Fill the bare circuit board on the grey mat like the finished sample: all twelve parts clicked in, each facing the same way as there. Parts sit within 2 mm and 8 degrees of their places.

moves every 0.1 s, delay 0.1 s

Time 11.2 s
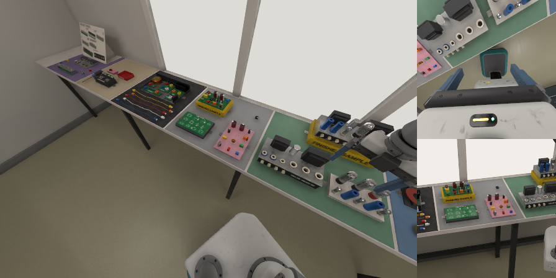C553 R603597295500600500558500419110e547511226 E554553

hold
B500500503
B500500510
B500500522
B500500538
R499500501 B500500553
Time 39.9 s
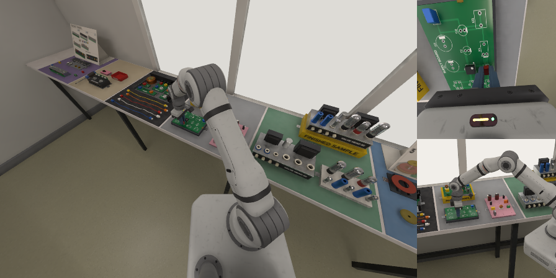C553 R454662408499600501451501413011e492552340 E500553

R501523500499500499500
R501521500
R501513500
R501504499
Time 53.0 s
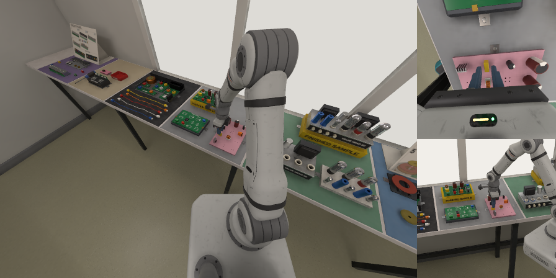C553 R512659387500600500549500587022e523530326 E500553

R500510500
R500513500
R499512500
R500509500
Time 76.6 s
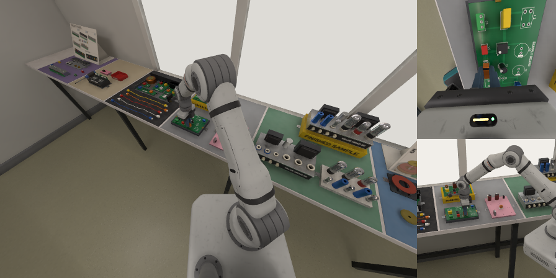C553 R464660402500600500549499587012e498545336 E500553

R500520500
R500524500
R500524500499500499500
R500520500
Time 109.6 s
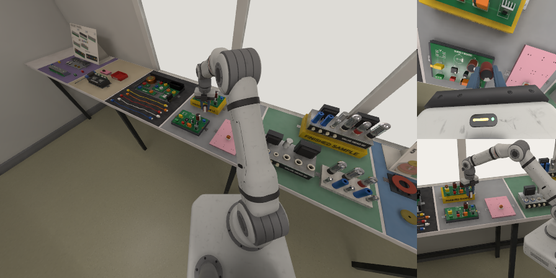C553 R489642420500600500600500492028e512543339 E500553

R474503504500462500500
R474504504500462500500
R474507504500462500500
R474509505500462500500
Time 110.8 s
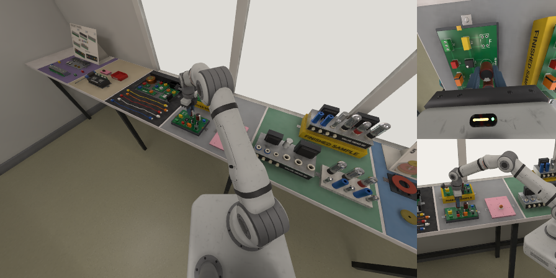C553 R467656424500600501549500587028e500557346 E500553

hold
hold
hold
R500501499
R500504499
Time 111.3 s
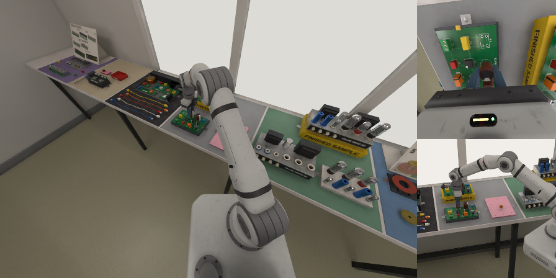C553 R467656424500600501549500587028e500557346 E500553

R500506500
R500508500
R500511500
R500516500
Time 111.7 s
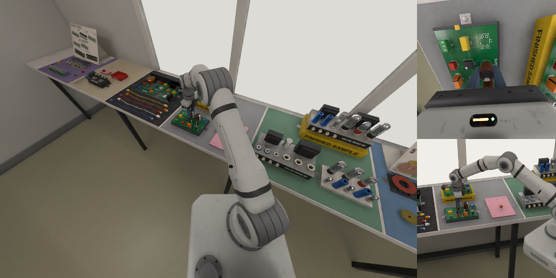C553 R467658424500600501549499587028e499558347 E500553

R500521500499500500500
R500525500
R500525500
R501521500
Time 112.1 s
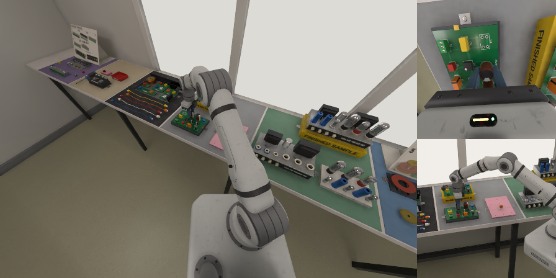C553 R466659425499600501549500587028e499559349 E500553

R501512500
R501503500
R501499500
R501498500
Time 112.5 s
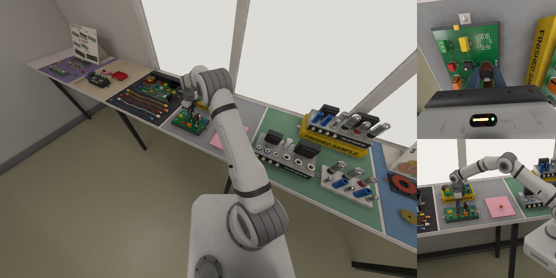C553 R467659424499600501549500587028e499559347 E500553

hold
hold
hold
R500499500500500500500
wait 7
R500500500500500500510
R500500500500500500506
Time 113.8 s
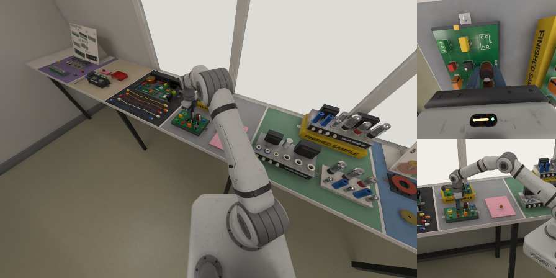C553 R467659424499600500549500587028e499558347 E500553

hold
hold
R500498499
R501489499
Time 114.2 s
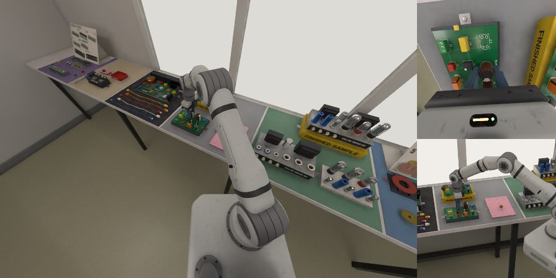C553 R467659424499600500549500587034e499559347 E500553

R501477499500501499500
R502463498
R507458494
R523469482
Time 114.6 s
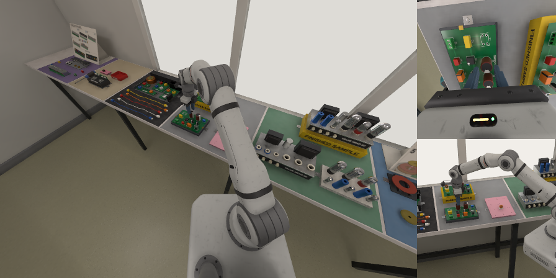C553 R467649424500600501550499587034e500555345 E500553

R540485470499500500487
R550496463
R551499462
R550501461
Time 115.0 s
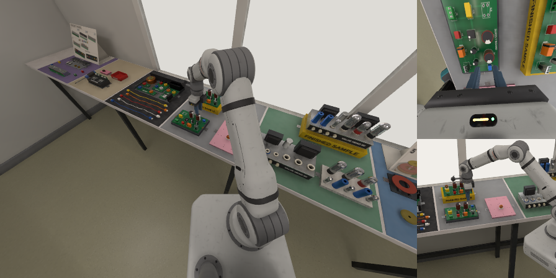C553 R483643412500600500550500587024e508541336 E500553

R550503461500499500500
R550504462
R549506462
R549509463
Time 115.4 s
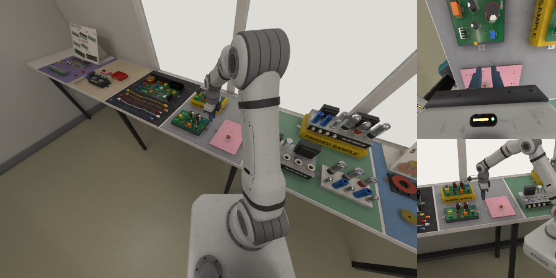C553 R503644397499600501549500587021e518530325 E500553

R547512464
R542516468
R534519474
R521520484
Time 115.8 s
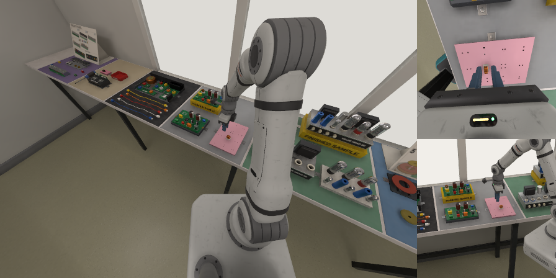C553 R521649383499600500549500587021e527524318 E500553

R510519492
R503514497
R501508500
R500503500
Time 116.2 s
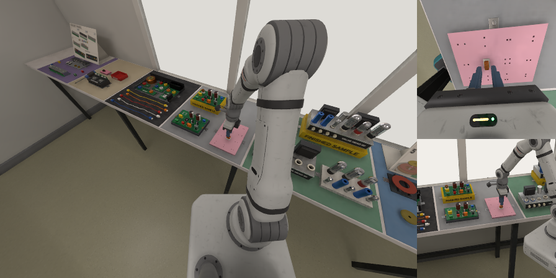C553 R525656380500600500549500587021e529525320 E500553

hold
hold
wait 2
R500506500
R500513500
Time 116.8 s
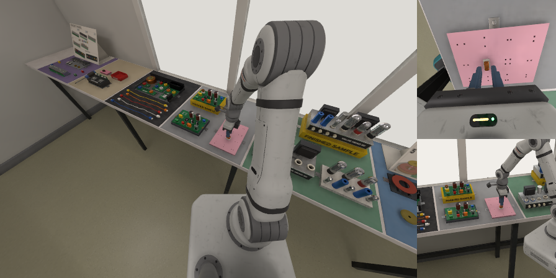C553 R525657380500600500549500587021e529526321 E500553

R500517500
R500515500
R500511500
R500507500500500500479
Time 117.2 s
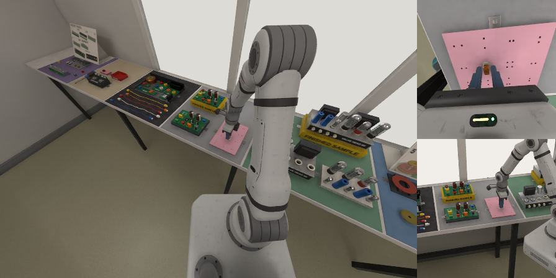C553 R525662380500600500549500587021e529528325 E500553

hold
hold
hold
hold
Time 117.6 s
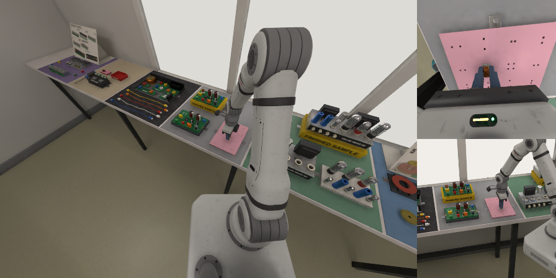C553 R525664380500600500549500587011e528529326 E500553

hold
R500498500
R500492500
R498484501
R490475507
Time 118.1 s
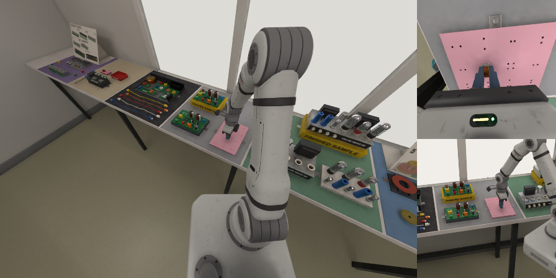C553 R525663380500600500549500587010e529529325 E500553

R479469516
R466470525
R457475531
R452482535
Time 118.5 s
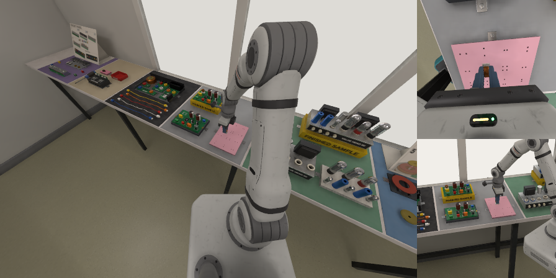C553 R517652386500600500549500587010e526526322 E500553

R450487536
R450491537
R450493536
R450495537
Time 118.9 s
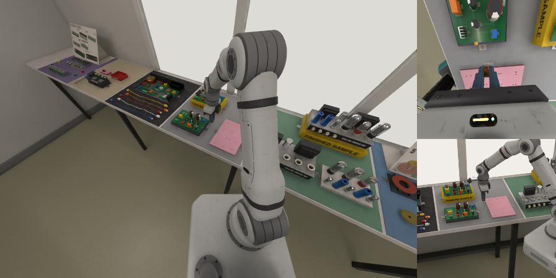C553 R498646400500600500549500587010e517532328 E500553

R449497537
R449499537
R450502537
R451505536
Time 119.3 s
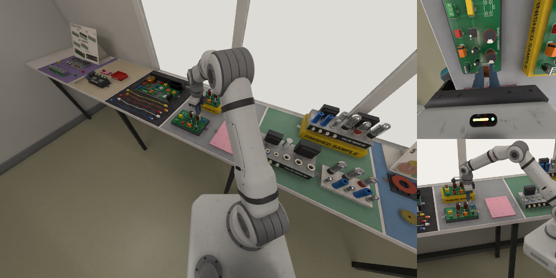C553 R477645414500600499549500587010e506543337 E500553

R452508535
R458514531
R468520524
R482523514
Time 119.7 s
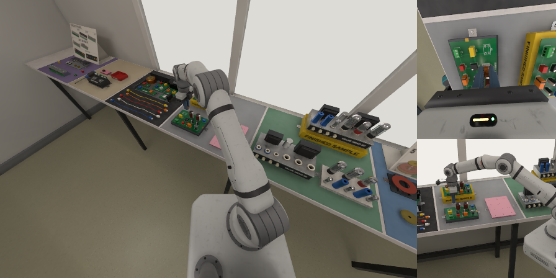C553 R459648428500600499549500587010e496562348 E500553

R493521505
R500514500
R501508500
R501504500
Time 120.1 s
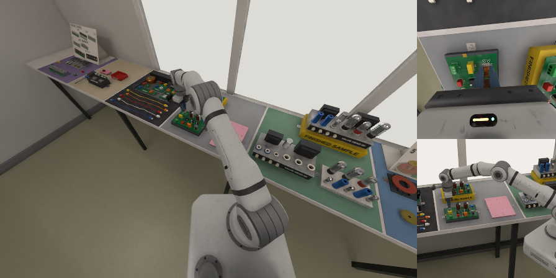C553 R454657432500600500549500587010e493571351 E500553

hold
hold
hold
R500499500
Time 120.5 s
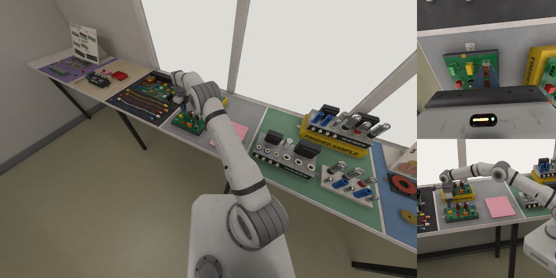C553 R454658432500600500549500587010e493572351 E500553

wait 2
R499502500
R499504500
R499507500
R500508500
R500511500
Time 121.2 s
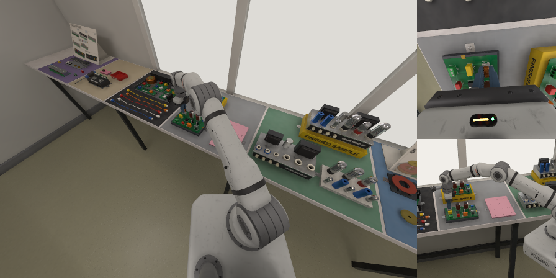C553 R454659432500600500549500587010e492572352 E500553

R500514500
R500518500
R500524500
R500525500
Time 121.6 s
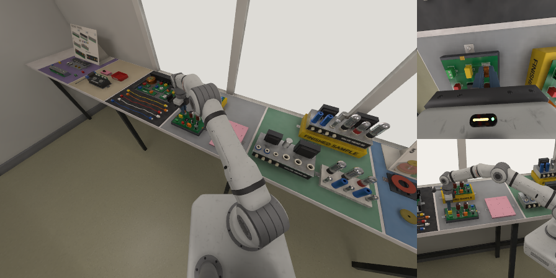C553 R453661433500600501549499587010e492574353 E500553

R500522500
R500513500
R500503500
R500500500
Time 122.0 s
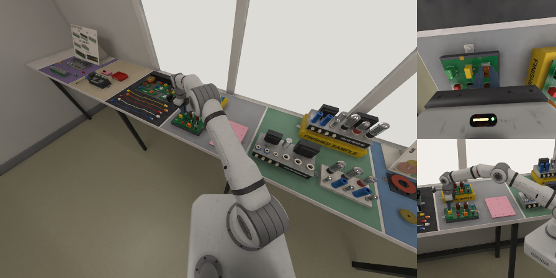C553 R453661433500600501549499587010e492574353 E500553

R500498500
hold
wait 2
R500498500499500500510
R500498500499500500506
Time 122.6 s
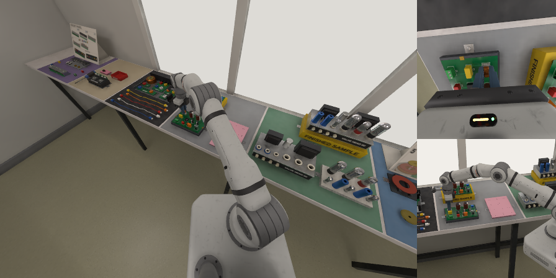C553 R454661432500600501549499587010e492573352 E500553

hold
hold
R500496499
R500489499
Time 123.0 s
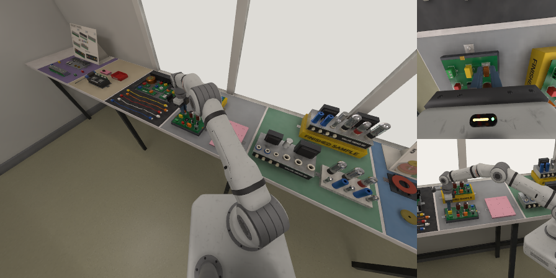C553 R454660432500600500549500587016e492573352 E500553

R500477499
R500466499
R501457498
R502451496
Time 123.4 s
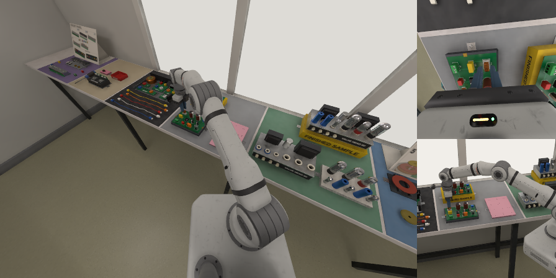C553 R454653432500600500549500587016e493570351 E500553

R504451492500500500540
R506454488500500500540
R507463486500500500540
R507473486500500500540
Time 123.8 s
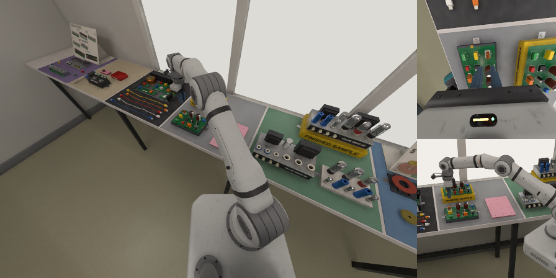C553 R455634429500600500549500587020e495560346 E500553

R505484490500500500540
R502493495500500500540
R500499499499500500540
R500501500499500500540
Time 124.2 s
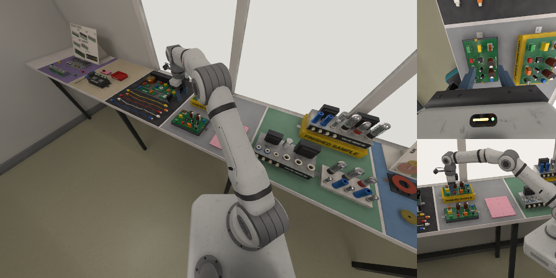C553 R457626425500600501549500587056e497553342 E500553

R500500500500500500540
R500500499500500500536
hold
R500500500
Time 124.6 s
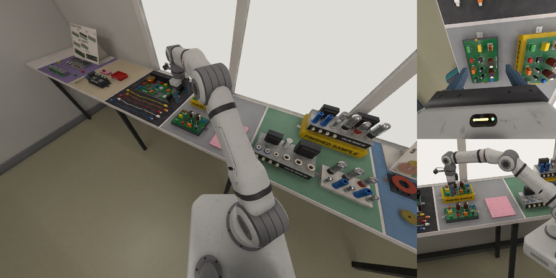C553 R457626425500600500549500587092e497553342 E500553

hold
hold
R500500500
hold
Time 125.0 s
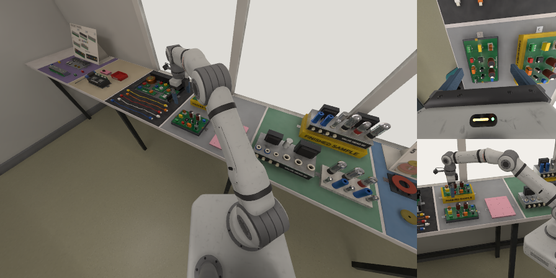C553 R457626425500600500549500587110e497553342 E500553

hold
hold
hold
hold
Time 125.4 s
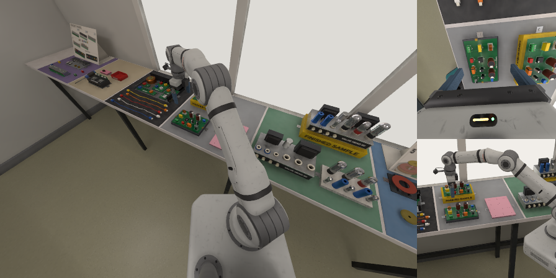C553 R457626425500600500549500587110e497553342 E500553

hold
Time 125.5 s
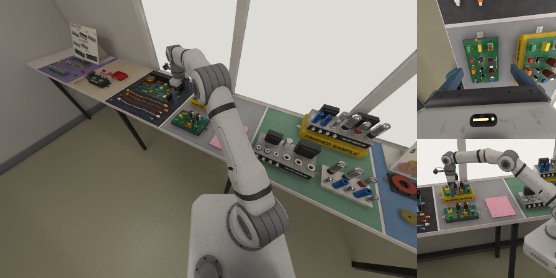C553 R457626425500600500549500587110e497553342 E500553

hold
hold
hold
hold
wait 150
done
